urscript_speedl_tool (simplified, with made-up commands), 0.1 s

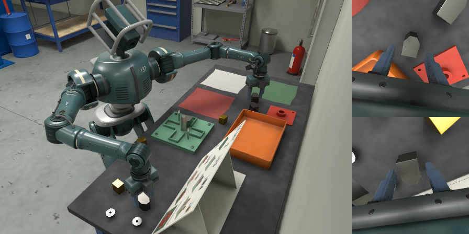R -118 777 587, -1 100 -1, 73 1 69, 56. L 413 731 1195, 0 100 0, 98 0 22, 56. Base. Camera 819, 0 58 81, 100 1 0

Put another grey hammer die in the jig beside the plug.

right: speedl(in_tool([-0.003, 0.003, 0.024, 0.00, 0.00, 0.00]), a=5)
right: rq_move(126)
left: speedl(in_tool([0.000, 0.000, 0.000, 0.00, 0.00, 0.00]), a=5)
left: rq_move(126)
set_base([0.000, 0.000, 0.00])
